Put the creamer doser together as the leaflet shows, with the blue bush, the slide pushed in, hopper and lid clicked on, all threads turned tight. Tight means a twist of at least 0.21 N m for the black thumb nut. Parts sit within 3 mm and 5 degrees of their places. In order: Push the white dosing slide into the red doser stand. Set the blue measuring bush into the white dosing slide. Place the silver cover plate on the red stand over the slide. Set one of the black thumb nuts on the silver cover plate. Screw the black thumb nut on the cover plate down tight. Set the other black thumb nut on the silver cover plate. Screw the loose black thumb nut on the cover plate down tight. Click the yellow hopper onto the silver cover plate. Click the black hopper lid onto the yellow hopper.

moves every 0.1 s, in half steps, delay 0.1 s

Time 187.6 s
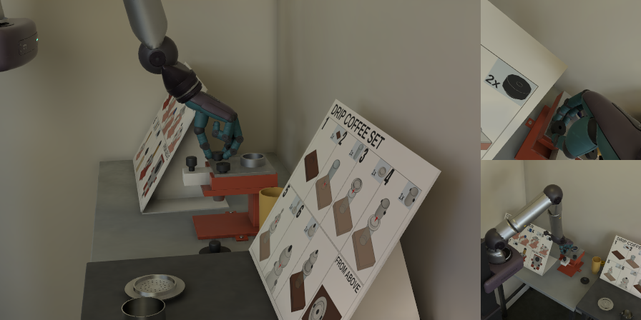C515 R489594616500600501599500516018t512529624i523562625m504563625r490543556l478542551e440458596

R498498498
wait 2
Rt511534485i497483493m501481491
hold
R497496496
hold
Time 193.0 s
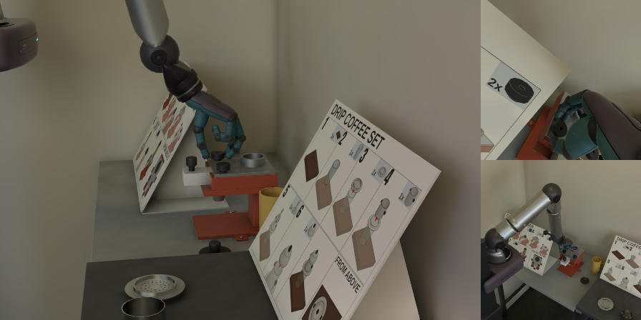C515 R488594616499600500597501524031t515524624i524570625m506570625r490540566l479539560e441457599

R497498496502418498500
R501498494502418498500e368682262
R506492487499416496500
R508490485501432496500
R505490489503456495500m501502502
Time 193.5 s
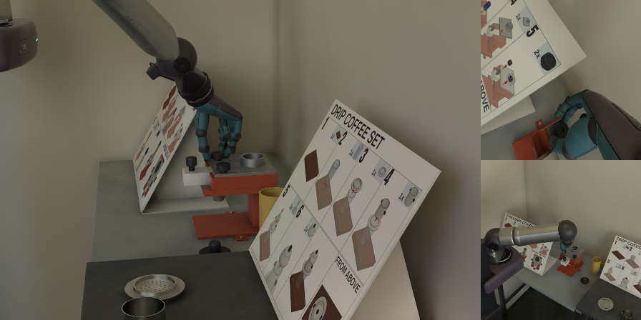C515 R488595616499600499567502575030t515524624i524570625m506569625r490540566l479539560e422481556

Rm501500501
hold
R498498502
hold
Rt500505500i500495500m499494499
R498498502500502500500
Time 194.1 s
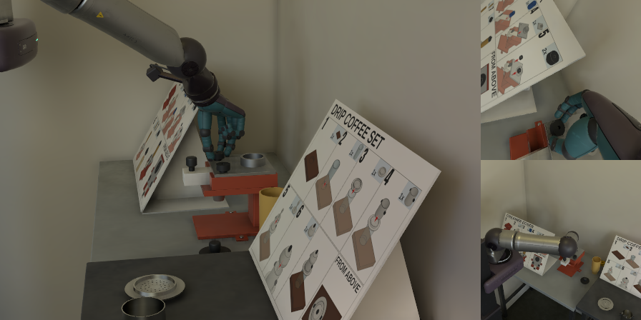C515 R489594615500600500556500583030t515524624i524570625m507569626r490540566l479539560e414496548

R500498500i500495500m500494500
R500498500500502500500t500499500i500495500m500498500
R500498500500504500500i500495500m500501500
R498498500500508500500t501505499i499499500m500498499
R498500500500518500500t502520495i498494498m500491497r500500498l500500498
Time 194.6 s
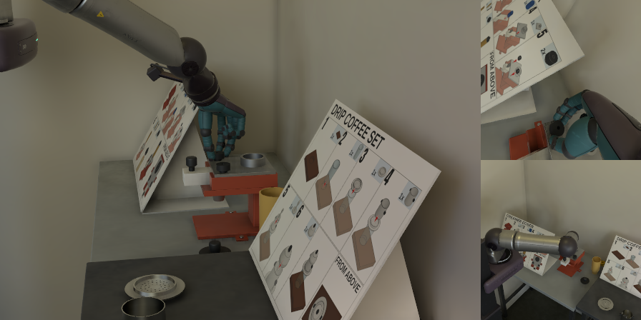C515 R489594615500600500557500582024t515525625i524563626m506565626r490540566l479539560e414495548

R496502503498538500500t503528491i498490496m499487495r500500497
R497502505498556500500t502524492r500500497l501500497
R495502507500566502500t503527491i498488496m499487495r500500497
R499498504502572500500t505530489i498488496m500486494r500500497l501501497e612340696
R500498500502574500500t509534485i498487495m500483492r500500497
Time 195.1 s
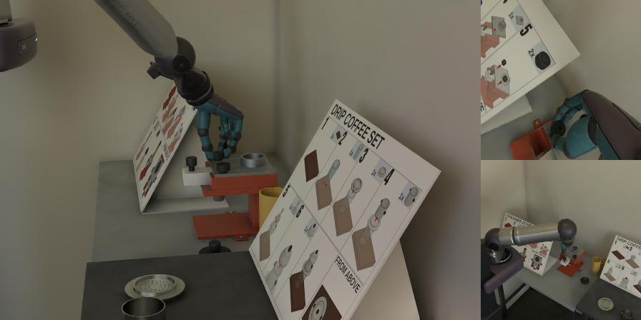C515 R488594616499600500577501564019t511528624i524561624m505563625r490540563l479539557e424476560

R502496498498576498500t512536484r500500497l500500498
R501496496496570499500t514536485m499482492r500500497l500500498
R501496496496550499500t516535485m499481491l500500498
R501496496498530498500
Rt520534485m499479490r500501498l500501499
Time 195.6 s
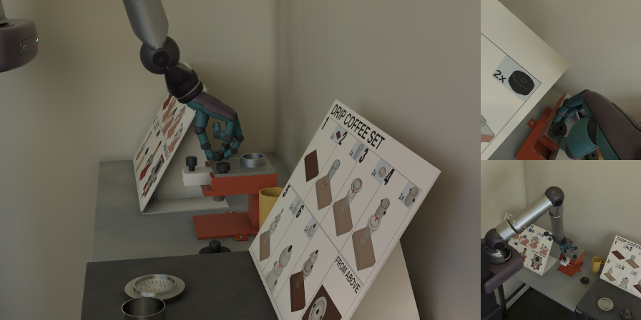C515 R488594616499600501597501523016t504530623i524558624m506565625r490540559l479540553e440458595

Rt522535485l500501499
hold
Rt520534486m500480491r500501499l500501499
Rt510517495i498494498m501491496
R500496500500500500500t498500500i499499500m501501501r500500501l500500501
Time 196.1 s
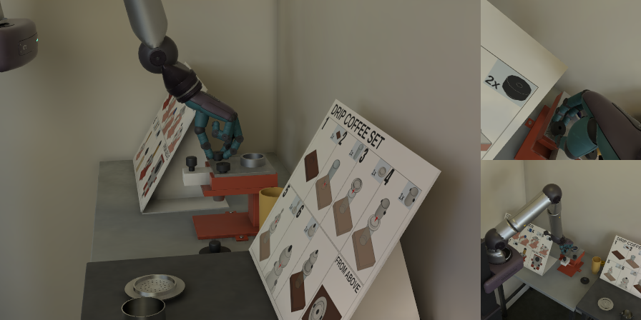C515 R489594616500600501598500517016t506530623i525560624m505563625r490541557l478541551e440458598

Rt498498499i499501499m500503500r500499501l500499501
Rt499496500i500503500m500505500
Rt504489500i501511500m500512499r500500502l501499502
Rt508476500i501525501m500522500r500498503l501499504
R497484496498500500500t509477501i499526501m500520500r500500505l500499503
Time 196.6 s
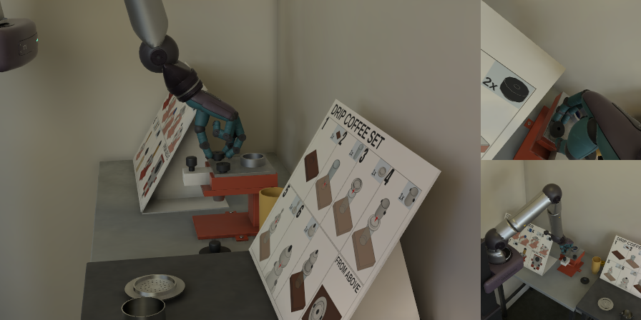C515 R489594616500600501598500517028t505524623i526564624m506570625r491540558l478540552e440457598

R503456492t506486501i498517501r500500504
R521440463492500499500t503496501i498506500r500500502l500500502
R544440425486498498500t502500500m501501500r500500502
R569460389477496495500r500500502
R584486365473494494500l500500502
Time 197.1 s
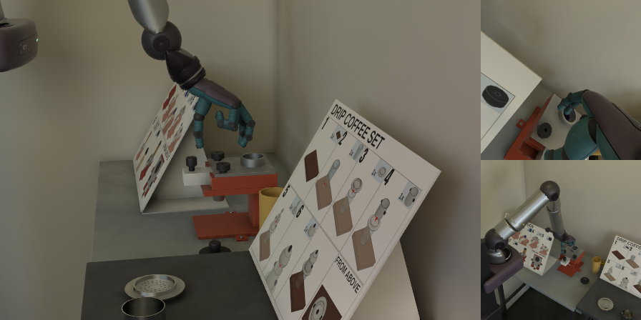C515 R492586611500600497598500518071t514503624i524590625m506590625r491539563l478539557e436452598

R589512354469492494500r499500502
R588532352469492494500l500500502
R573546371475494493500
R553554400483496494500
R529546435489498495500r500501500
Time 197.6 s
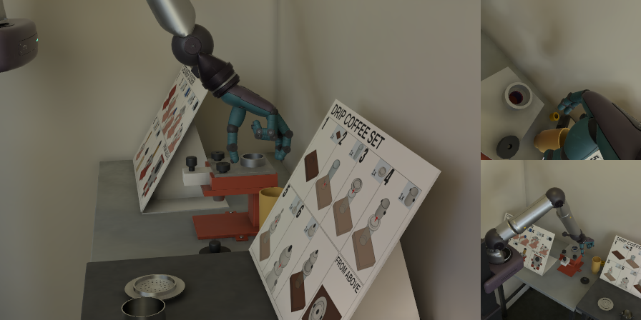C515 R510588582504597478597501522071t515503624i524590625m507590625r490540566l478539559e438460589

R514530468
hold
hold
hold
R498500498
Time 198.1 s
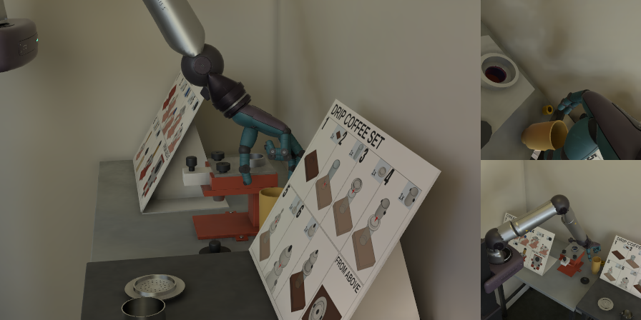C515 R514595574506596473597500523071t515503624i524590625m507590625r490540566l478539559e441468586

R501512490
R503528481
R505540475
R504546473
R505544475
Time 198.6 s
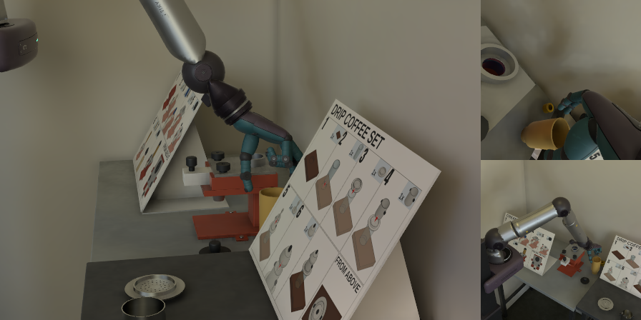C515 R515598572506596473597500523071t515503624i524590625m507590625r490540566l478539559e441471583

R503538477
R502526486
hold
hold
hold
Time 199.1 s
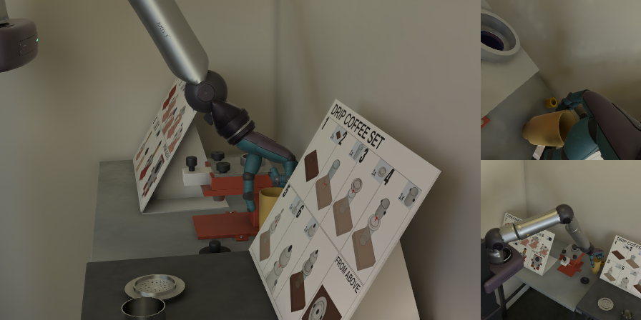C515 R515605567506596473597500523071t515503624i524590625m507590625r490540566l478539559e442479579

hold
Rt500506500i500495500m500495500
hold
Rt500506500i500495500m500495500
Rt500505500i500495500m500495500
Rt500505500i500495500m500495500
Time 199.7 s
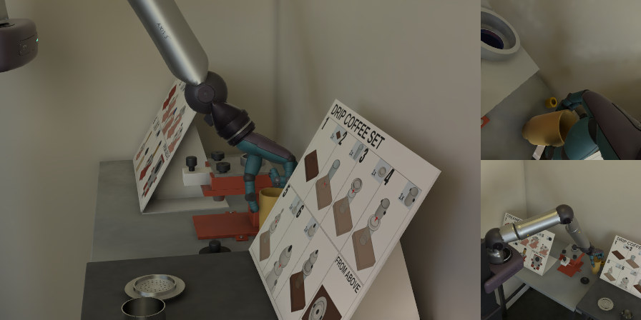C515 R516606567506596473597500523060t515510624i524584625m507584625r490540566l478539559e442479579

Rt500504500i500495500m500495500
R500498500t500504500i500495500m500495500
Rt500506500i500497500m500497499
Rt501523497i499490499m499490498r500500498l501500498
R498498500t503539490i498483497m499483495r500500497
R498486500t504542487i498479496m499480494l501500497
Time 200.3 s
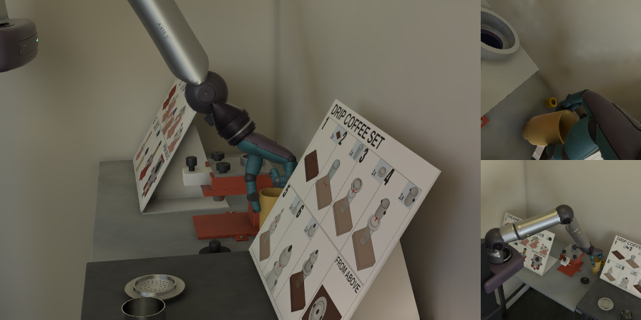C515 R516606567506596473597500523051t515513624i524579626m506579625r490540565l478540559e442479579

R496466503t504543486i498477495m500478493r500500497
R497434505i498476495r500500497l501500498
R495402509498498498500l500500498
R493376519495496497500r500500497l500500498
R489364536493494493500
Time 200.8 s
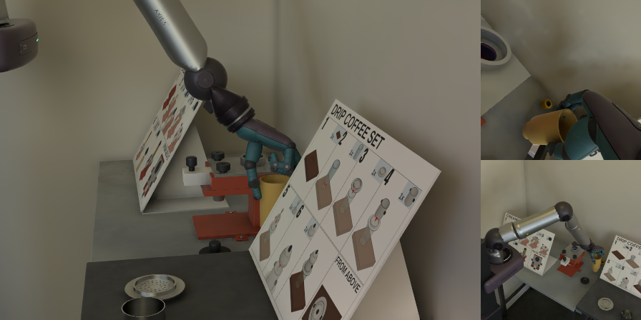C515 R516597568507596473597500523049t515515624i525579625m506579625r490540561l479540555e439472579

R482366559493494493500r500501497l500501498
R475380582493494493500
R468400605493494493500
R463422622493494493500t505542486r500501498l500501498
R460442633493494493500
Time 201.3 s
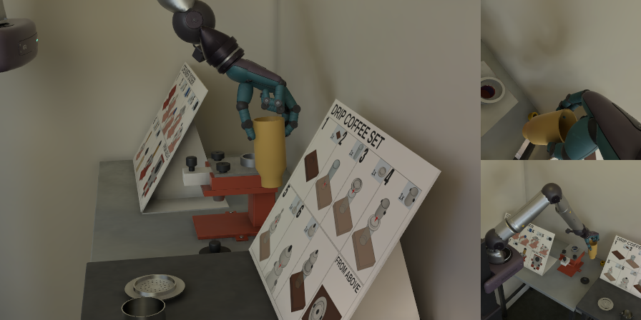C515 R512572580513594469596496528049t514515624i525579625m506579625r490541558l478541553e433449595

R459460637493494493500
R463480624495496495500r500502499
R469500599
R479508566498498498500
hold
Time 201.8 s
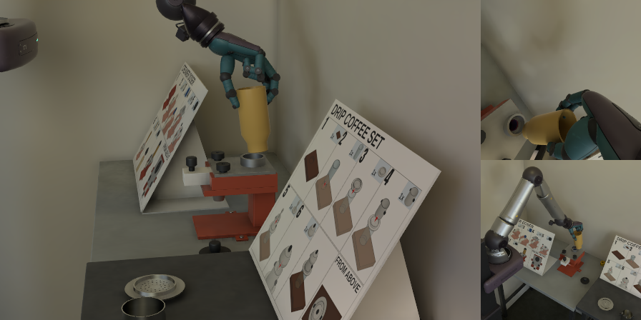C515 R505565605518592466595493531049t515515624i525579625m506579625r490543556l478542551e431440622

R494504513
hold
R498500500
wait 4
R497500496
hold
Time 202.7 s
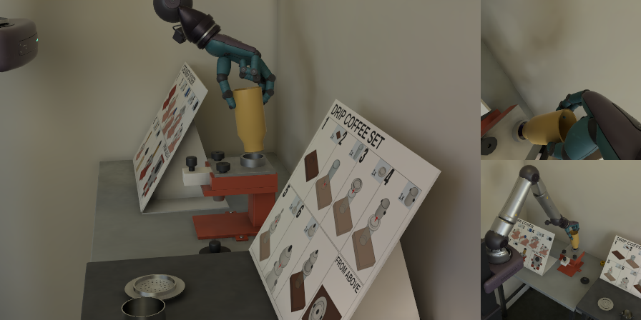C515 R504566610519592466594493532049t515515624i525579625m506579625r490543556l478542551e431441627

hold
hold
R498504498502500500500
R500510498504500501500
R499512496
R499510496
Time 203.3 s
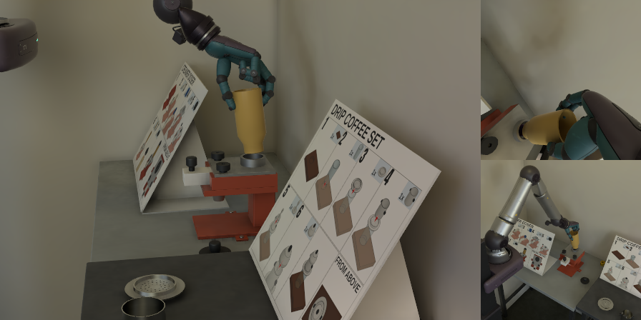C515 R504567610519592466594493532049t515515624i525579625m506579625r490543556l478542551e432441626

R498508498502500500500
R498506500
R494504501
R494504503
R496504501503500504500
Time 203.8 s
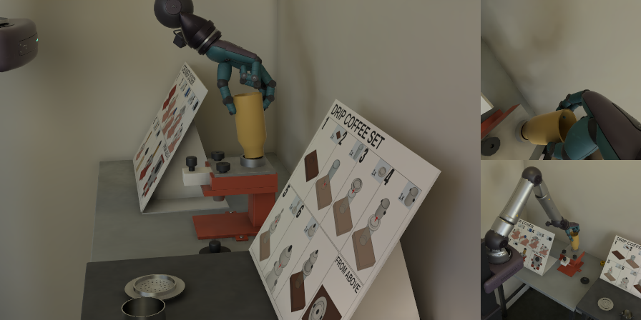C515 R504569609518593468594493532049t515515624i525579625m506579625r490543556l478542551e433442625

R501506496507500507500
R509508491510500511500
R512508486512500514500
R514508486512500514500
R512508486510500511500
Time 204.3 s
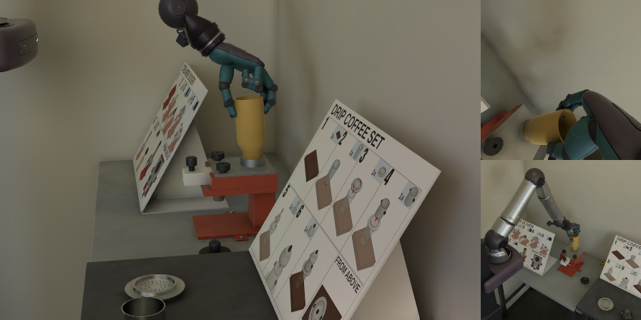C515 R505571609513595472595496532049t515515624i525579625m506579625r490543556l478542551e433443619

R507506491507500507500
hold
hold
Rt506542485i496476494
R498498498
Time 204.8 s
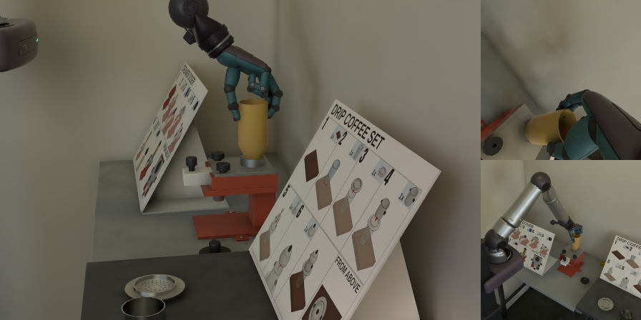C515 R506572607508597476595500532049t515515624i525579625m506579625r490543556l478542551e434444611

hold
R498504498
R498514500
R498526500
R498536500t502543486m500479494
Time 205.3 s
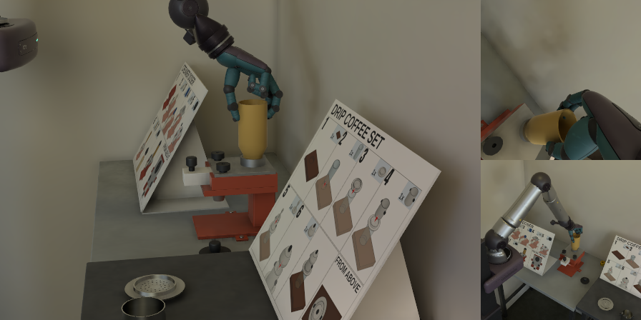C515 R507572607508597476595500532049t517515624i523579625m506578625r490543556l478542551e434445610

R496540499
Ri499478496m500480494
hold
R495534497
hold
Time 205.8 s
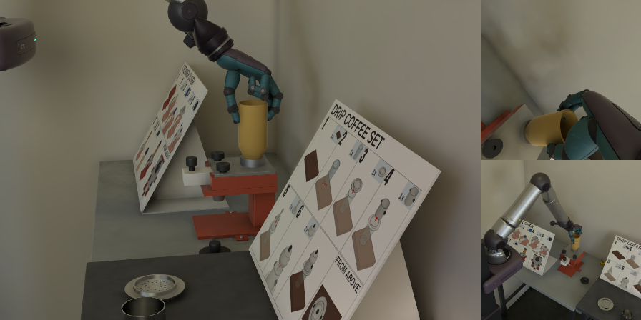C515 R507574608509597476595499531048t515513624i523577625m505577624r490543556l478542551e435446611

hold
R495522497
R495512497
R495500497
R495492497
R496492499
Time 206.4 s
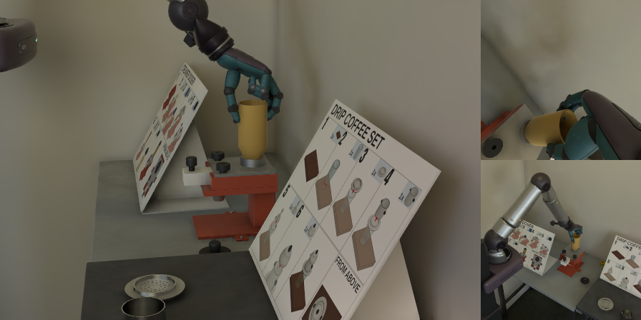C515 R507573607509597476595499531049t515514624i523578625m505577624r490543556l478542551e435446611

hold
R496494499
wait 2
Rt501523496i499488498m500489497
Rt500499500i500499500m500499500
Rt500498500i500502500m500502500
Rt500496500i500504500m500504500
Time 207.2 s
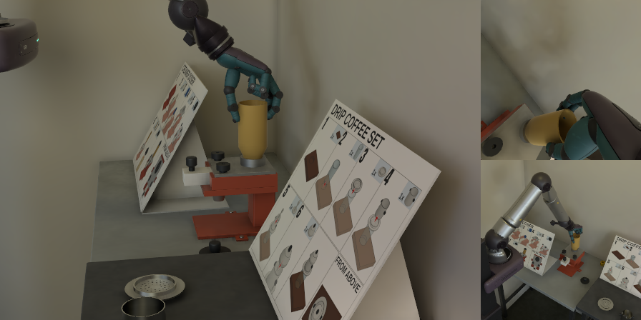C515 R507573607509597476595499532050t516513624i524579625m505578625r490543556l478542551e434445610

Rt500490499i500510500m500510500r500499502l500499501
Rt499492500i500510500m500510500r500496503l501497503
Rt499497500i500504500m501505500r500499505l501498505
Rt499502500i500498500m501499500r500499504
R498484500r499501505l500500502
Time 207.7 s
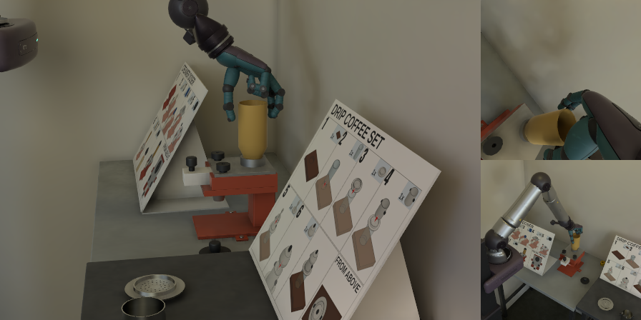C515 R506572607508597476595500532071t515504624i524590626m506589625r490540559l479539554e434445610

R496456501t500502500r500499505l500500502
R486428488500502500500
R473410463502510500500r500500502l500500502
R455424425508522501500r500500501
R440462387514538502500l501500502
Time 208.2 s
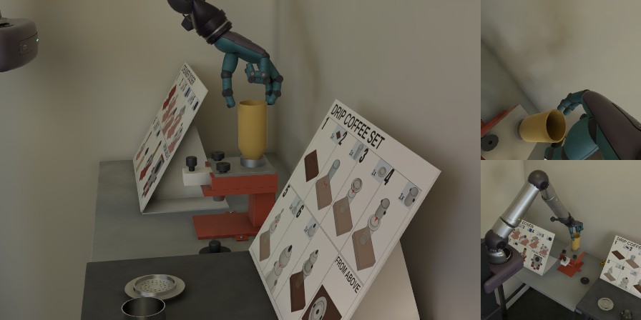C515 R505563606508597476595500530065t515507624i524587626m507587625r490540565l478539557e427439608

R432512362519552503500
R433556356523564503500
R437592365524572501500
R443620383526576498500
R452642404525576494500
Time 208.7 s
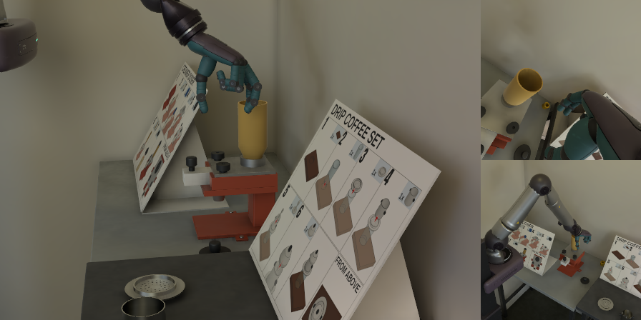C515 R493566581500599488600500495065t515507624i524587626m507587625r490540566l479539559e422438595

R463658426523574493500
R474668447521570491500
R485672466517564490500
R491658481513552490500
R495632493507536493500
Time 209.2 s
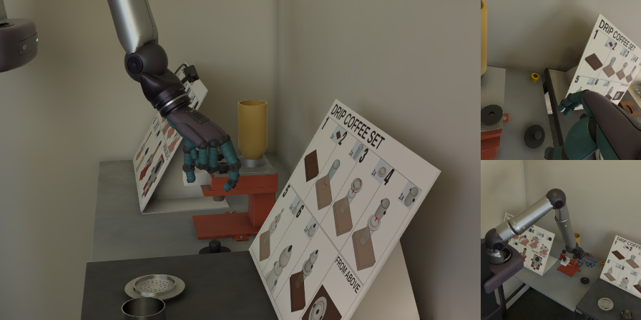C515 R486597567502600505585501447065t515507624i524587626m507587625r490540566l479539559e438461587

R496592499503522495500
R498552502
hold
hold
hold
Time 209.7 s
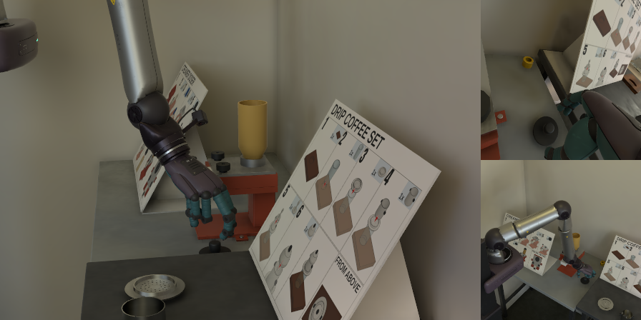C515 R486615566506599508575501433065t515507624i524587626m507587625r490540566l479539559e445478586

hold
R502518502t500506500i500495500m500494500
R504536501t500513500i500489500m500488500
R506548503i500489500m500488500
R506548503t500511500i500489500m500489500
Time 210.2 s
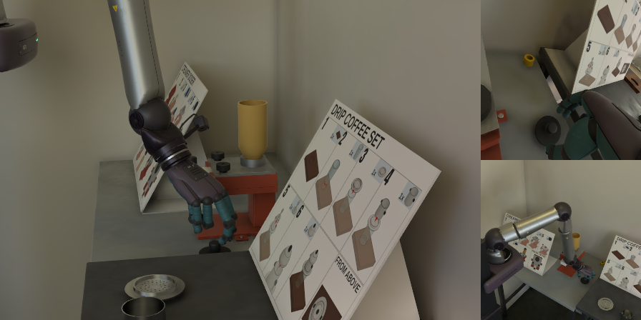C515 R487619566506599508575501433049t515515624i524579626m507578625r490540566l479539559e446481586

R505534503t500508499i500495499m500496499r500500499
R502518502t500501500i500496500m500497500r499500500
Rt500501500i500497500m500498500
Rt501515496i499490498m499491497r500500498l500500499
Rt503530490i498483495m499484494r500500497l500500497
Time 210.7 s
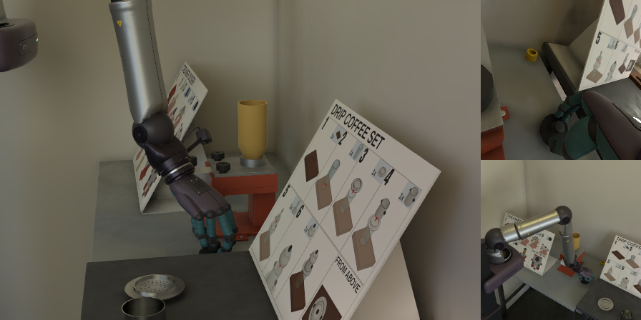C515 R488624566507599508575500433032t515523624i524570625m506570625r490540566l479539559e448487586

Rt500497501i500502500m500502501r500500501l500500501
Rt499491503i501504501m501505503r500500502
Rt499497502i500500501m501502502r500500501l500500501
Rt501510498i500494499m500495499r500500497l501500498
Rt501517495i499491498m499492498
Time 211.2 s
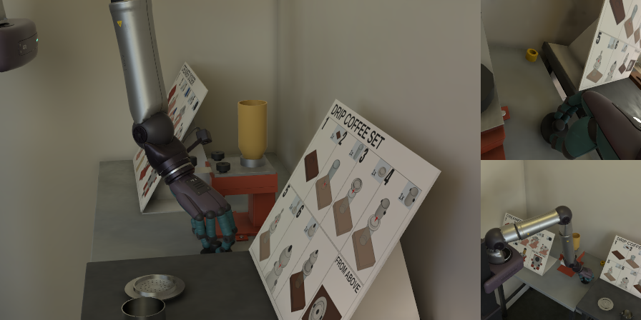C515 R488625566507599508575500433023t515528624i523566625m507566625r490540566l478539559e448487586

Rt501514496i499492498m499493498r500500497l501501497
Rt500508498i499494499m500495499r500500497
R498486502t501508498i499494499l501500498
R498466502t501510498i499493499r500500497l500500498
R503432506496496501500t501511497i499493498m500495498l500500498
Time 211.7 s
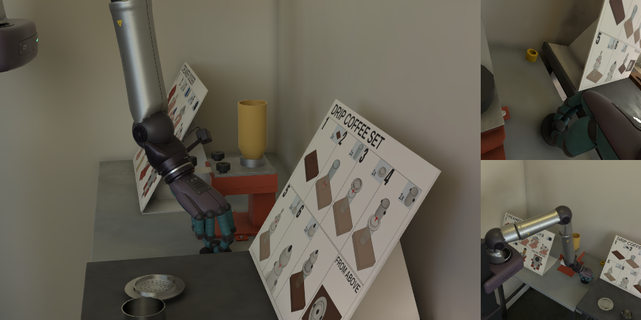C515 R488624566507599508575501433015t515533623i523563625m506562624r490540561l479540555e448487586

R507398509492494501500t501512496m500494498r500501497l500500498
R512368514488490502500t501513496i499492498m500493498l500501498
R510352517486490502500r500501498l500501498
R511346523486488502500t501514496i499491498r500501498
R510344527488488500500l500501499
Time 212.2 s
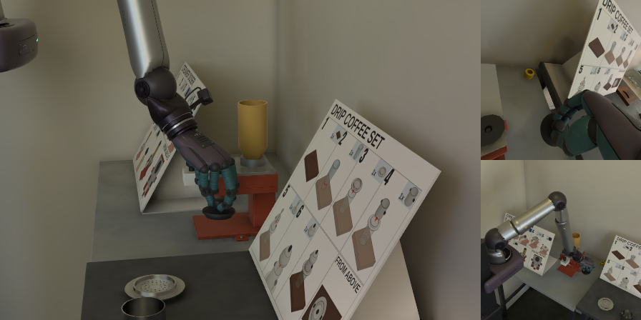C515 R490601568506600502578497438014t515533623i524562625m506562625r490541557l478541552e445469594

R513346537490486499500
R517348546490486497500r499502499
R523356561492484497500
R529366577494482497500
R537380592495480497500
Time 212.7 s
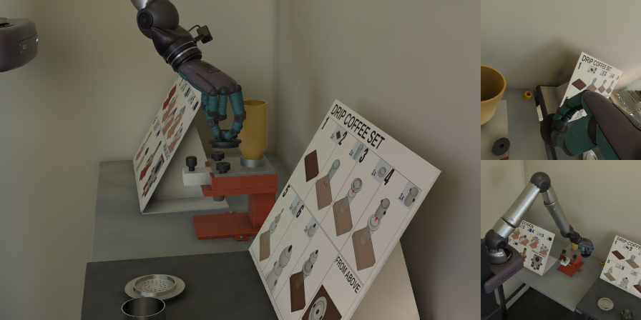C515 R494571577507600495584491446014t515533624i524562625m506562625r490543556l478542551e434445611

R543396607499480496500
R549420618501478496500
R552446624508478499500
R545482609508480501500
R533516578508486503500
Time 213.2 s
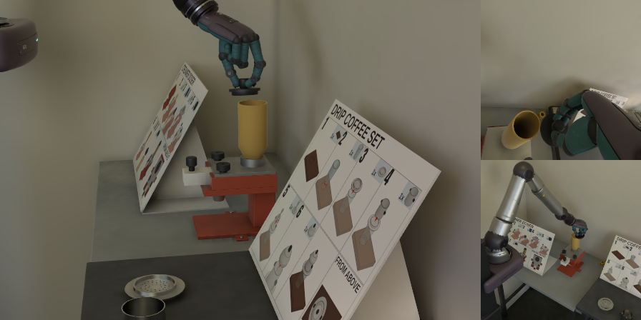C515 R503553599510599497591490459014t515533624i524562625m506562625r490543556l478542551e423434628

R519530546506490501500
R507524519
R501510506502498500500
R498502500
hold
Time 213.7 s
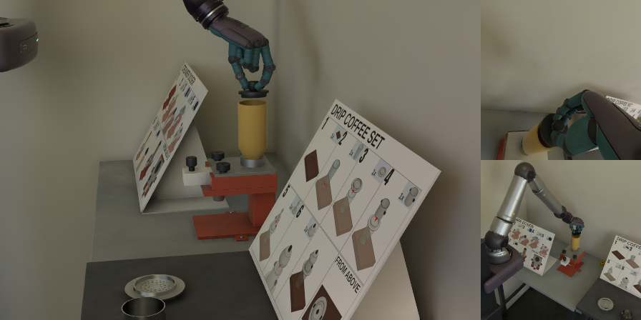C515 R507557607509600501593492464014t515533624i524562625m506562625r490543556l478542551e426436629

hold
R497506494504500497500
R497510492508500497500t502514495i498492497
R495512493
R497510494
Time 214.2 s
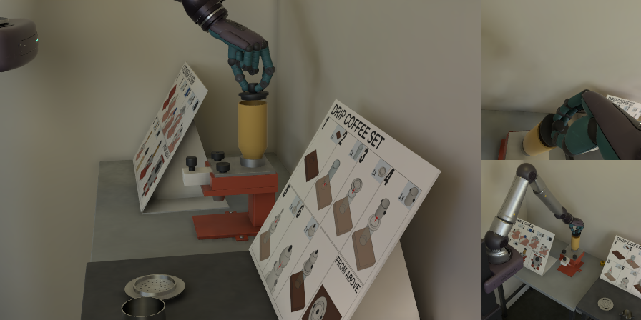C515 R506559607510600503593492463014t515533624i523562625m506562625r490543556l478542551e427436627

R498508498
R498506498
R496504503
R496504503
R496504503504500501500
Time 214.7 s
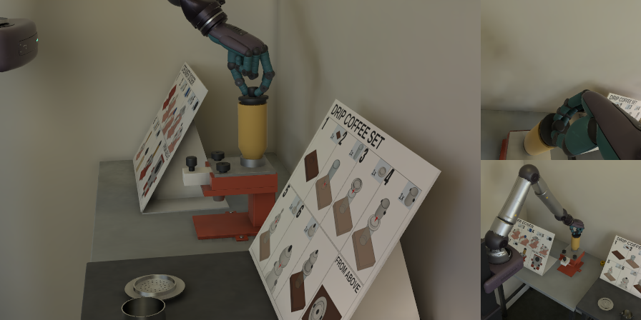C515 R506560607510599504593492463014t516533624i523562625m506562625r490543556l478542551e428437624

R498504500506500503500
R501504494513500506500
R503504492517500508500
hold
R501500494508500503500
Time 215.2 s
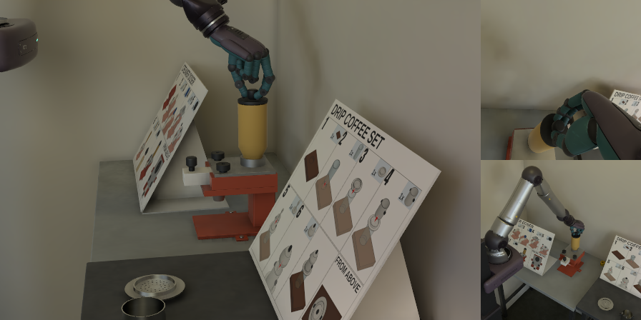C515 R506562607506599511593498463014t516533624i523562625m506561625r490543556l478542551e428438618

hold
hold
hold
hold
R498508498
R498518498
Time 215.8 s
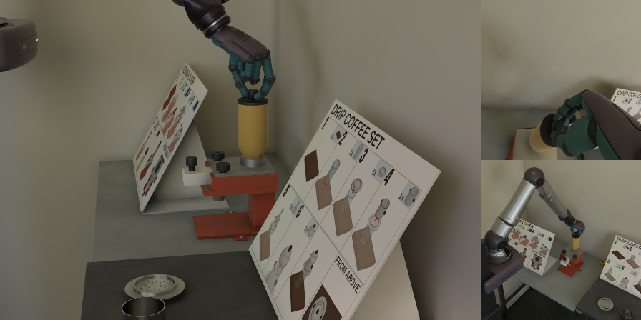C515 R506562607505599513593500463014t516532624i523562625m506561625r490543556l478542551e428438615

R498526498
R498532498
R497532496
hold
hold
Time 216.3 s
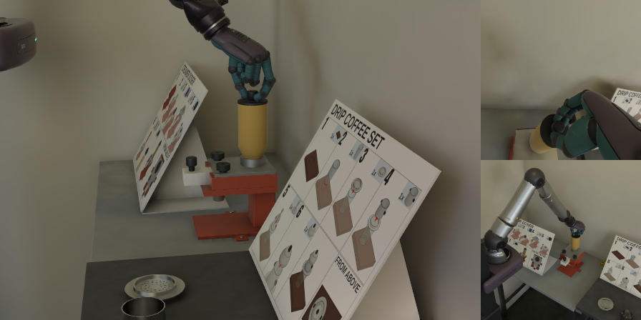C515 R507562607507599513593499463014t516531623i523561625m506560623r490543556l478542551e429439614

hold
R498522498
R498512498
R498504498
R498496498
R497494496
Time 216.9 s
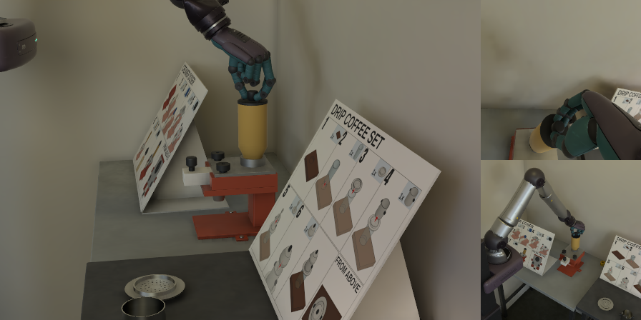C515 R507562607506599513593500463014t516531623i523560625m506560623r490543556l478542551e428439614

hold
hold
hold
Rm499494498
hold
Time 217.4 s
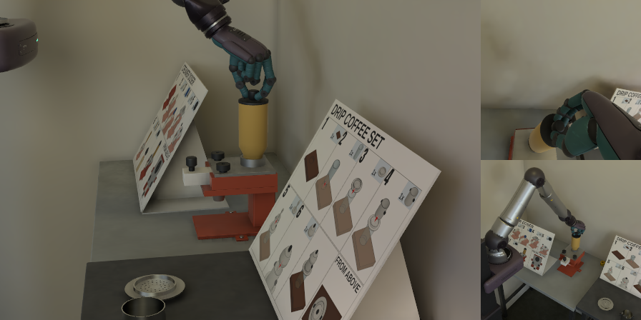C515 R507562606505599513593500463014t516532623i523561625m506561624r490543556l478542551e428438614

hold
R498496500
R498494500
hold
hold
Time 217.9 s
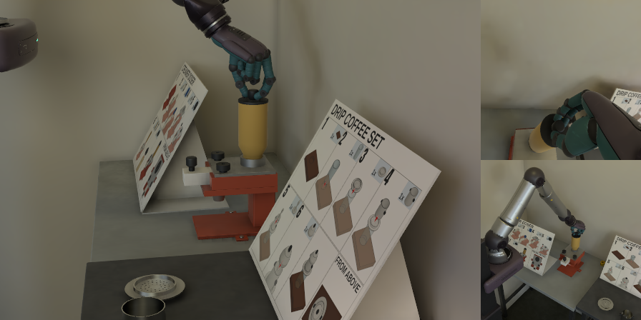C515 R507561607505599513593500463014t516532623i523562625m505560625r490543556l478542551e428438615

hold
hold
R498494498t500514496m500493497
R498490498
hold
hold
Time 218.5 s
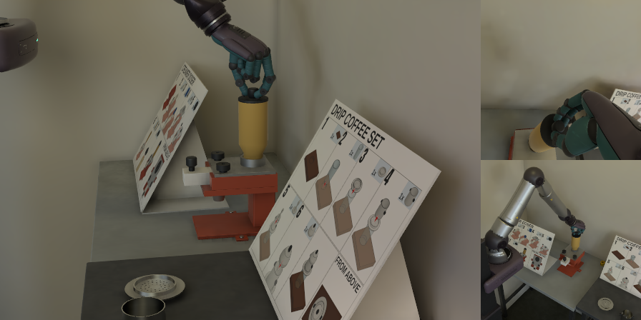C515 R507560606506599513593500463014t515532624i523561625m505560624r490543556l478542551e427437615

hold
R498498500
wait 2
R498492498
R498484498
R498480498
R498478500
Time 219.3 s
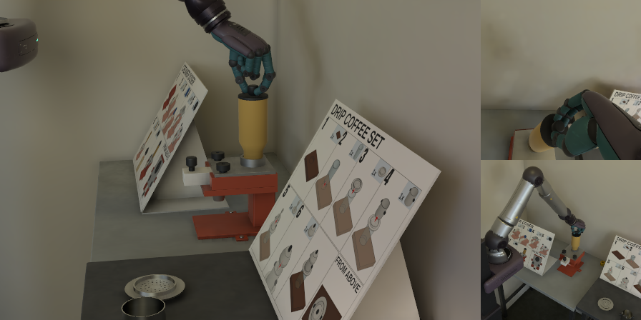C515 R507559606505599513593500463014t515532624i523561625m505560624r490543556l478542551e426437615

hold
R498490500
hold
hold
hold
R496498499
